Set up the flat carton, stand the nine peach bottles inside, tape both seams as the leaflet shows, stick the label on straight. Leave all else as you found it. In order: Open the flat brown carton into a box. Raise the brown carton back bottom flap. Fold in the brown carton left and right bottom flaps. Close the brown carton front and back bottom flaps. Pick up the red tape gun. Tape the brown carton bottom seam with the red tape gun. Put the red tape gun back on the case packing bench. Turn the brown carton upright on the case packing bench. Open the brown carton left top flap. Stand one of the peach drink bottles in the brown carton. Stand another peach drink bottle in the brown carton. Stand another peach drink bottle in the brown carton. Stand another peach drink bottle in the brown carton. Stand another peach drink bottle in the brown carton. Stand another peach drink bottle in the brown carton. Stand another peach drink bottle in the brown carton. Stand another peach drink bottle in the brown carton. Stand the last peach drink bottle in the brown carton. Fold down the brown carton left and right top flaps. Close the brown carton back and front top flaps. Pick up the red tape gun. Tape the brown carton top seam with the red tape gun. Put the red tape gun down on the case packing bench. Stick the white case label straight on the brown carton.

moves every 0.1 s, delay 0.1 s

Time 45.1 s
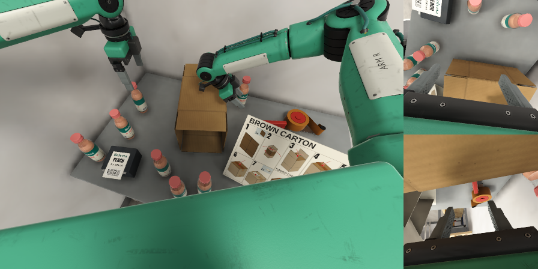C559 R545638377568573497505500600060e583552348 L447598367499600500505500600107e376542306 E490558

hold
hold
hold
R502499498 L501498497
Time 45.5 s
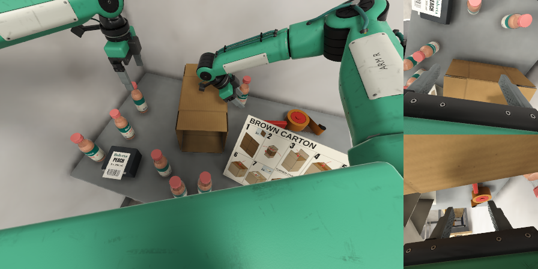C559 R545638377568573497505500600060e583552347 L447598367500600500505500600107e377542306 E490558

hold
L500499498
hold
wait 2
L500499499500501500500
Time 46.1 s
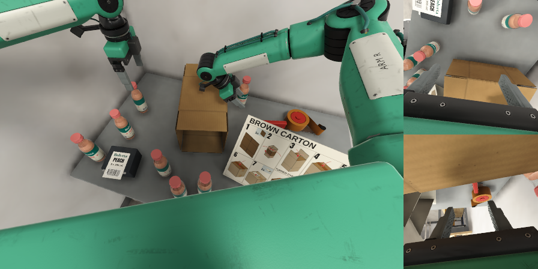C559 R546638377568573497505500600060e584552347 L447598367500600500505500600107e377542305 E490558

L501500499501502500500
L501501498501505501500
L502501498501507502500
L503502498501509503500
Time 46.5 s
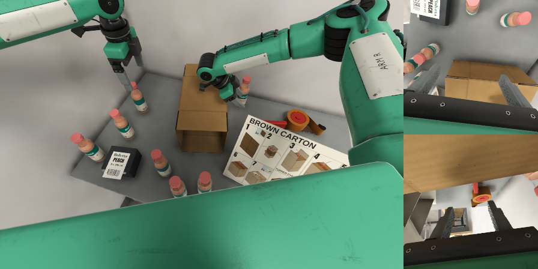C559 R546638377568573497505500600060e584552347 L447598366499600501511499599107e377542306 E490558

L503503498501512503500
L503503498501515504500
L504504497501517504500
L504504497501519505500e507498505
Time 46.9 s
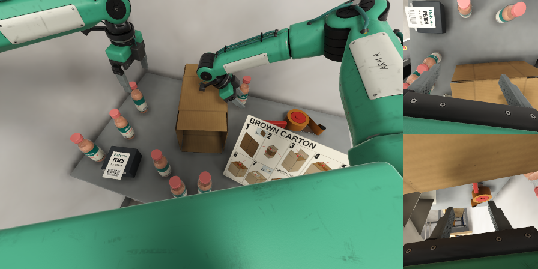C559 R546638377568573497505500600060e584552347 L448600366494600503530499595107e378542307 E490558

L505505498501522506500e509497506
L506505498501524507500
L505505497500525508500
L506505497500527508500
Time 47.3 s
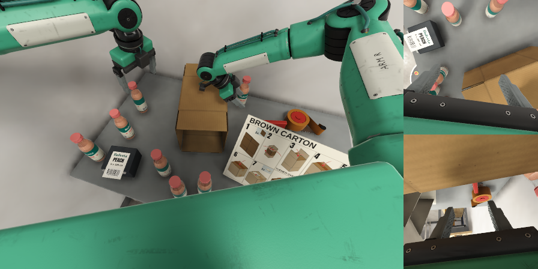C559 R545638377568573497505500600060e584552347 L450602365486599507561503579107e381541309 E490558

L506505497500529509500
L507505497499531510500
L508505497498533511500
L508506497498534512500
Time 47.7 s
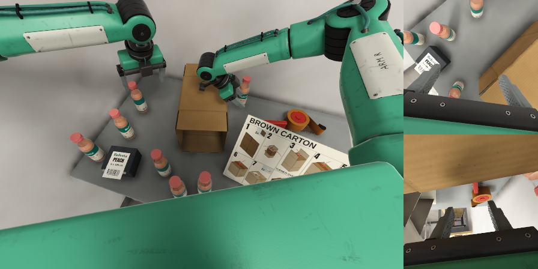C559 R546638377568573497505500600060e584552347 L453605365477596514589515543107e385541311 E490558

L508505497497535513500
L509504497496537514500
L510504497496538515500e514500508
L510504497496538516500e514502508
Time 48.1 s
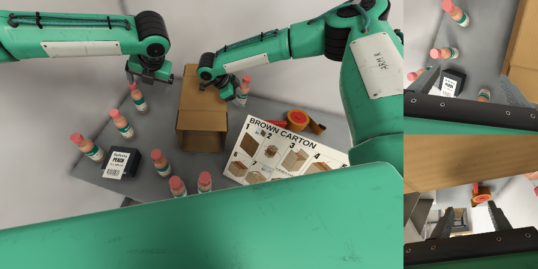C559 R545638377568573497505500600060e583552347 L457607364468592525593535489107e390539314 E490558

L511505496495538518500e514502508
L511504496494539519500e513501507
L512503496493539520500e514500507
L513502496493539521500e515499507
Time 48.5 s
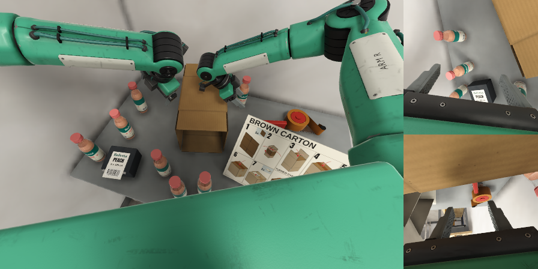C559 R545638377568573497505500600060e583552347 L461610363463585536564552443107e396539317 E490558

L514502495493539522500e516501507
L513502494493538524500e514500506
L514501494493538525500e515500506
L515500494493537525500e515501506
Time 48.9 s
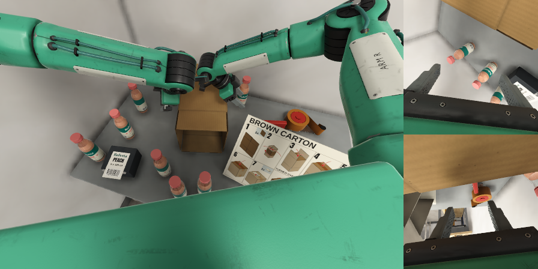C559 R545638377568573497505500600060e583552347 L468611361460576552493554416107e402539320 E490558

L515500494493537526500e514500505
L515501493493536527500e515501505
L515500492494534528500e515500505
L516499491495533528500e514498504
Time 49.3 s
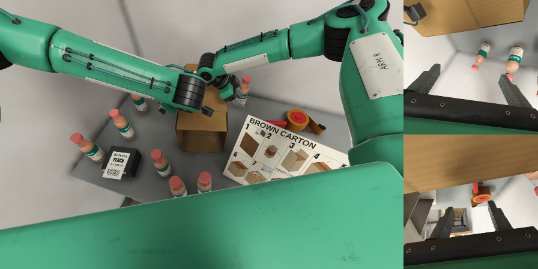C559 R545638377568573497505500600060e583552348 L474611359463568564437532429107e409538322 E490558

L516500491495532528500e513500504
L516499491496531528500e512502504
L515499490497529528500e511500504
L515500490497528528500e512500503
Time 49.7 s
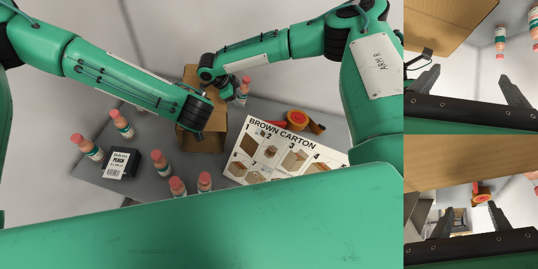C559 R545638377568573497505500600060e583552348 L481612356470559575405492468107e415538324 E490558

L514499490498526527500e512499502
L514499489499525526500e511500502
L514498489500524526500e510500502
L513499489500522525500e510500502
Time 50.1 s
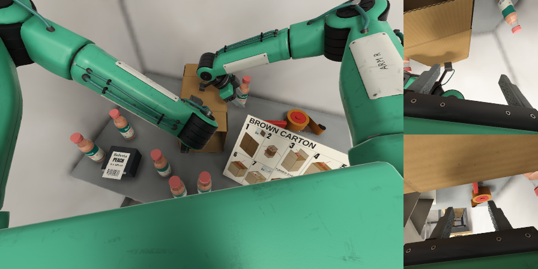C559 R545638377568573497505500600060e583552347 L488611352480551584413452508107e421537325 E490558

L512499489500520523500e510500501
L511498489501519522500e508500501
L510499489502517521500e506501502
L509499489502516519500e507501501
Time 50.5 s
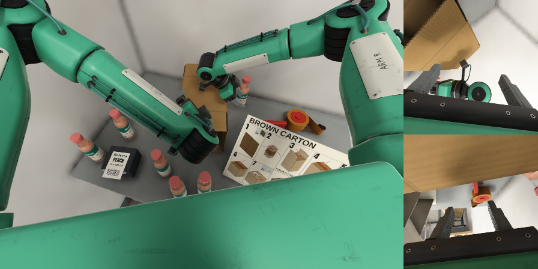C559 R545638377568573497505500600060e583552348 L494611347490544589447422533107e426537326 E490558

L509499490502514518500e507500501
L508499491502513516500e506500500
L507499491502512514500e504500500
L505498492502510513500e503500500
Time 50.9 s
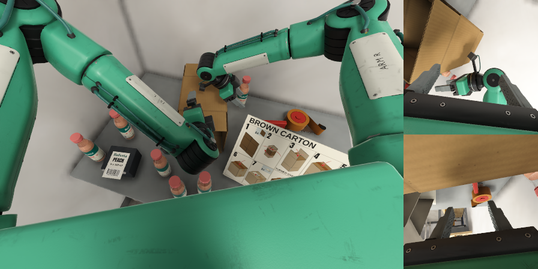C559 R545638377568573497505500600060e583552348 L498611343499540592477411539107e430537327 E490558

L505499493502508511500e503499501
L504499494502507509500e503501500
L503499495501505507500e501501500
L502500496501504505500
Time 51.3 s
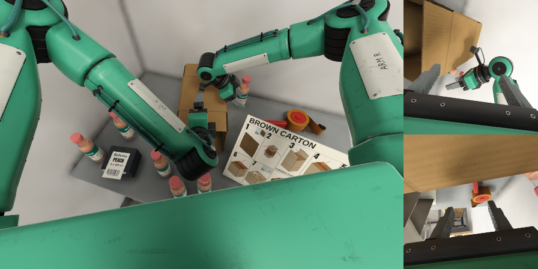C559 R545638377568573497505500600060e583552348 L500611341503538592497408538107e432537327 E490558

L501499497501503503500e499500500
L500499497
hold
L499499499500500500500
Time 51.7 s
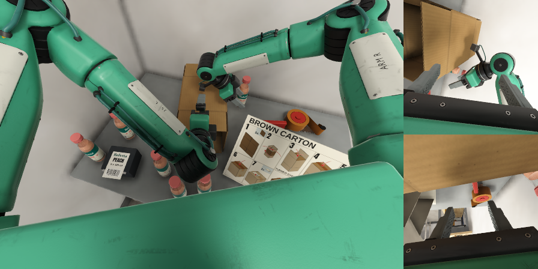C559 R545638377568573497505500600060e583552348 L501611340505537593502407537107e433537327 E490558

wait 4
L499500499
L498500499
hold
hold
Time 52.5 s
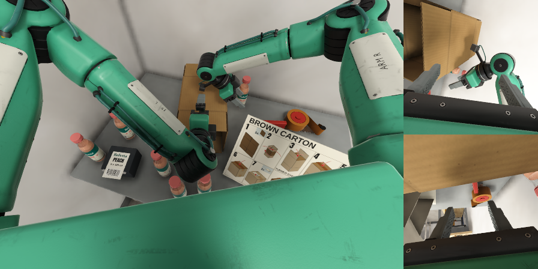C559 R545638377568573497505500600060e583552348 L501611340505538593502407537107e433537327 E490558

hold
R503490501492495507500 L500518499
R506480502484489515500 L500537499
R508477503482486518500e532486490 L501544499500500501500
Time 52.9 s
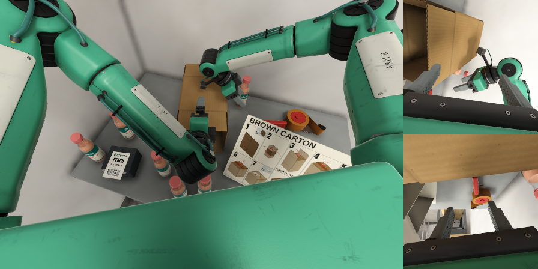C559 R547635377563578494499508600060e586551347 L501617341505538593502407538107e434539327 E490558

R508477503483484519500 L500541499
R507476503485484519500 L499525498
R506476502487484519500
R506476503488483520500
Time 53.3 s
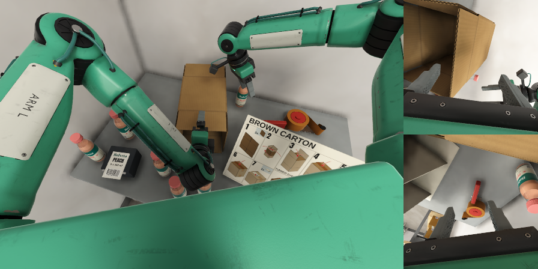C559 R550625379540590485471528591060e601546341 L501631340505537593503407537107e438552329 E490558

R506476503489483520500 L499499499
R507476503491483520500
R506476503492482521500
R506476503493481522500e519501488
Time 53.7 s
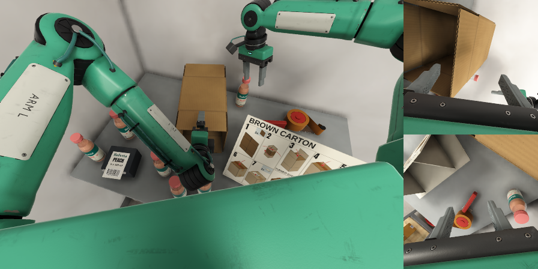C559 R553615381515596477439527575060e613546335 L500631341505538593503407537107e438552329 E490558

R506475503495482522500
R506474503497483522500
R505477502498484521500
R503486501499490513500
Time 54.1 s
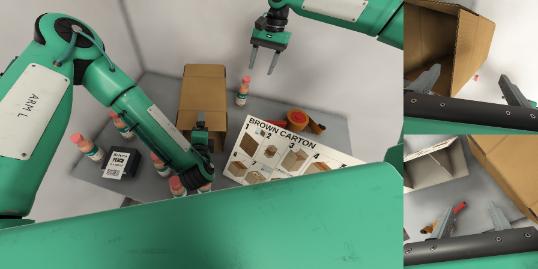C559 R555604383489595471415506553060e622547329 L500631341505538593503407537107e438552329 E490558

R500494500500496504500
hold
hold
hold
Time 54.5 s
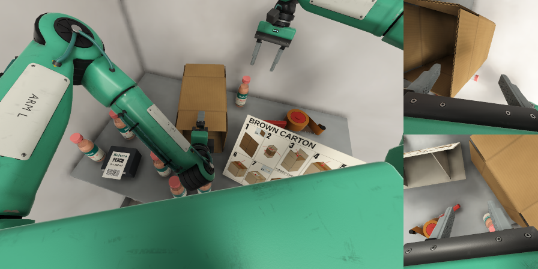C559 R556602383483594470412500547060e624548328 L500631341505538593503407538107e438552329 E490558

hold
hold
R498499498
hold
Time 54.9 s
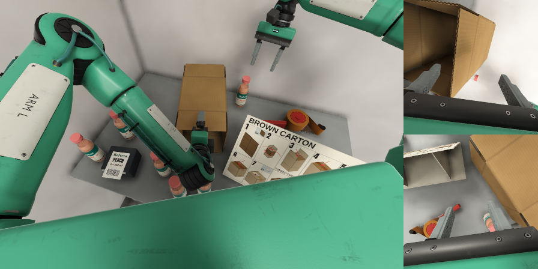C559 R556602383484594470412500547060e624548328 L500631341505538593503407537107e438552329 E490558

hold
hold
L500503507500499499500
L500507515
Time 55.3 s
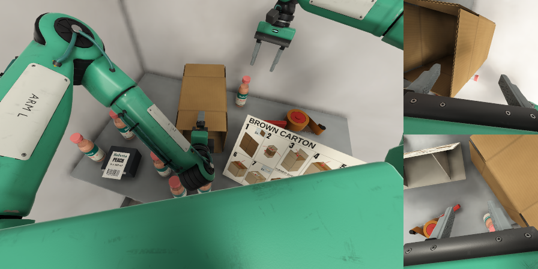C559 R556602383484594470412500547060e624548328 L500631341505538593502407538107e438552329 E490558

L500509521
L500509523
L500509524
L500509522
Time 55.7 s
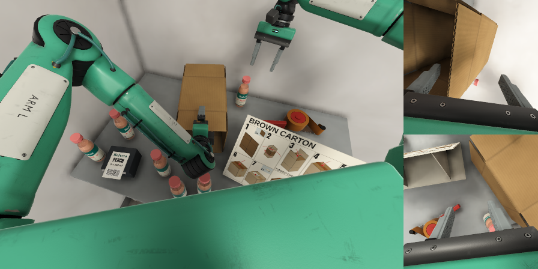C559 R556602383484594470412500547060e624548328 L501635351504538593501407538107e437552329 E490558

L500505513
hold
hold
L499499498
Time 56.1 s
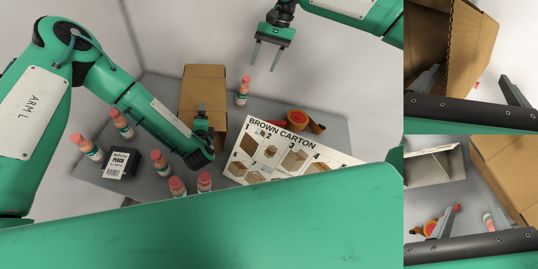C559 R556602383484594470412500547060e624548327 L501637356504538593502407538107e436553329 E490558

L499499499500500500460
L499499499500500500460
L499499499501500500460
L499499498501500500460
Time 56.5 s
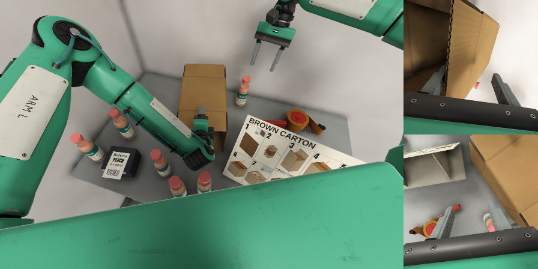C559 R556602383484594470412500547060e624548328 L501637356504538593502407538069e436553329 E490558

L499499498500500500460
L499499499500500499460
hold
L499501499499500500500
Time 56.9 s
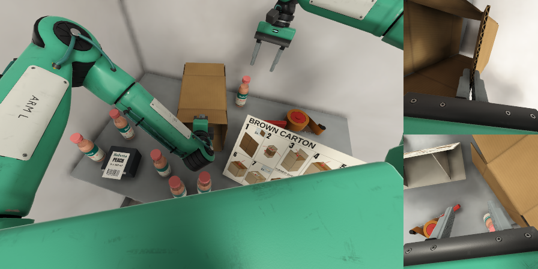C559 R556602383484594470412500547060e624548328 L501637356504536593501407536004e436553329 E490558

hold
hold
L499487504493500500500
L499471510490500500500e477468497
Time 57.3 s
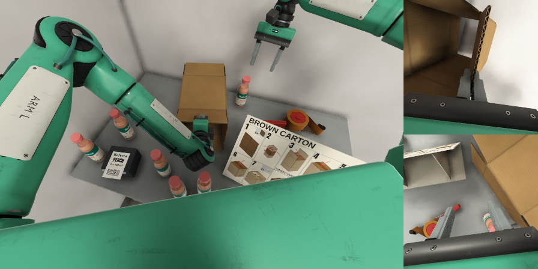C559 R556602383484594470412500547060e624548328 L501636357504536593502407536003e437553329 E490558

L498461513490500500500
L498461511491500500500
L498463509491500500500
L497466507491500500500
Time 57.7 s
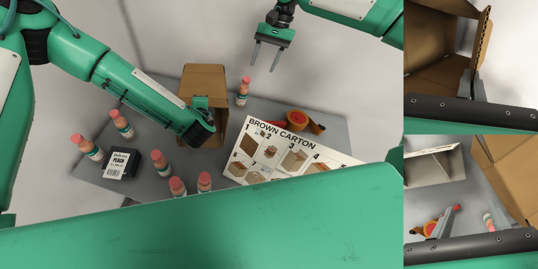C559 R556603383484594470412500547060e624548327 L501623362504548588502412548003e428538327 E490558

L496468506492500500500
L496467506491499500500
L499463506488495500500
L502460505486491500500
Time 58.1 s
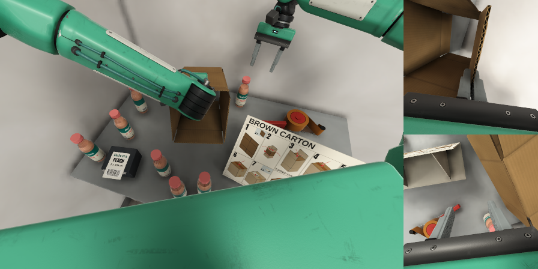C559 R556603383484594470412500547060e624548327 L499609365503560580502420560003e421524322 E490558

L504468503487489499500
L504478501490488498500
L503482501492488498500
L502483501492488499500
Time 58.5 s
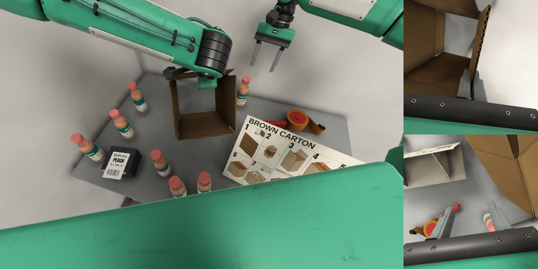C559 R556603383484594470412500547060e624548328 L501594367490575565488434574003e422515318 E490558

L500485501493487498500
L498486500494486497500
L497487500493485497500
L496488500493485497500
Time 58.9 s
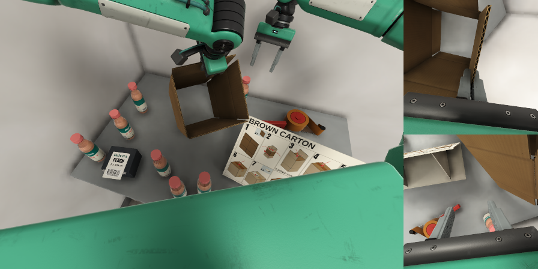C559 R556603383484594470412500547060e624548327 L501588368480583553470444577003e426513318 E490558

L492490499493485496500
L489492498494484495500
L487493497494484495500
L487493496493485495500
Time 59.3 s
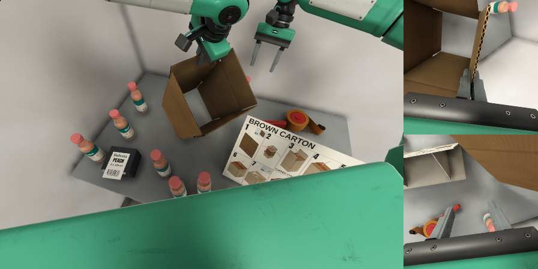C559 R556603383484594470412500547060e624548327 L499585368475589539451454573003e426514319 E490558

L485495495494486495500
L483497493495486494500
L481498493495486494500
L479499493494487494500e482505497
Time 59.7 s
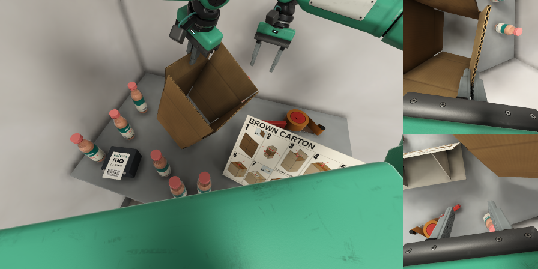C559 R556603383484594470412500547060e624548327 L492583366476594523429467562003e420516318 E490558

L471504494492486490500e471511496
L464510496492485487500e458518494
L466513503493490489500
L474513509495496492500
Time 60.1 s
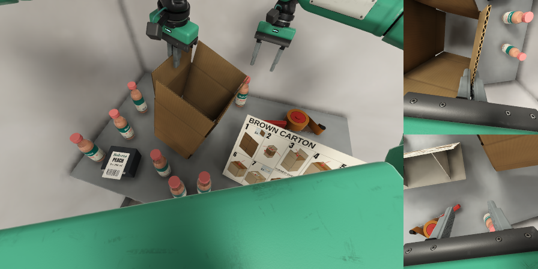C559 R555602383484594470412500547060e624548327 L480585365486599510415483550003e406520316 E490558

L480514512496499493500
L481514512496499493500
L477515512496499492500
L475518512496500492500
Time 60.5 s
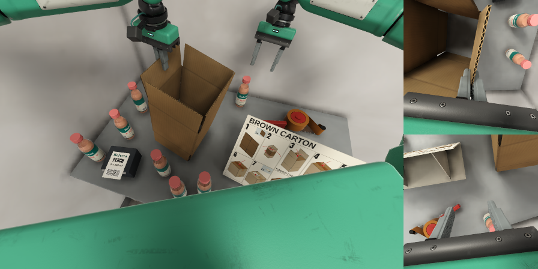C559 R556602383484594470412500547060e625548327 L471592370497600502412496547003e396529315 E490558

L474519513496500492500e485520497
L476518513497500493500
L486510507498500496500
L496503501
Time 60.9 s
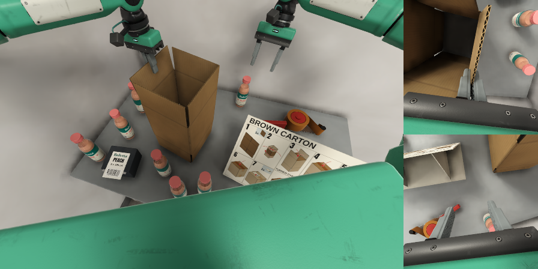C559 R556602383484594470412500547060e625548327 L460601376510599495412511547003e389537313 E490558

hold
hold
L499501499500500500540
L499501499500500500540
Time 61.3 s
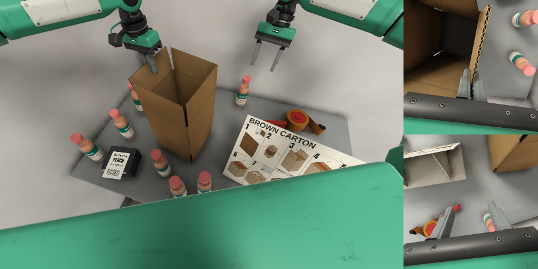C559 R556602383484594470412500547060e625548327 L459601377510599495412511547003e388538313 E490558

L499500499500500500540
L500498498500500500520
hold
hold
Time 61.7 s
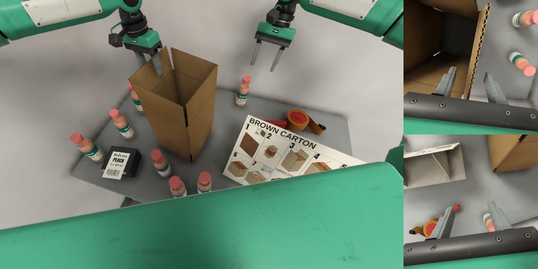C559 R556602383484594470412500547060e625548327 L459601377509599495412511547051e388539313 E490558

L499497499
L499485499
L499472499
L499468498e503486498
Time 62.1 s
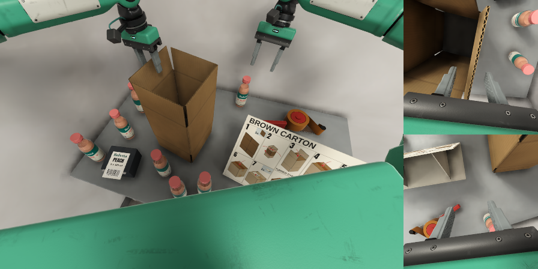C559 R556602383484594470412500547060e625548327 L459597377510599495412511547051e388538313 E490558

L499470497e504487499
L499471498e504488499
L499473499e505489500
L499483499
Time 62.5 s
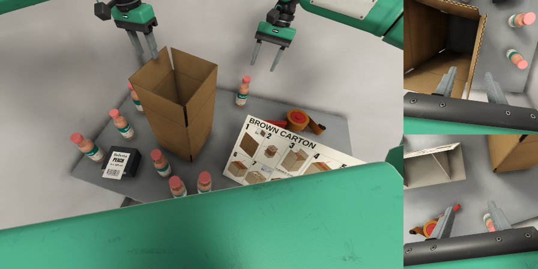C559 R556602383484594470412500547060e625548327 L459585377510599495412511547051e389531312 E490558

hold
hold
L499499499
R496499499500500500510 L499498497501498500519
R477498501 L501493486501486500500
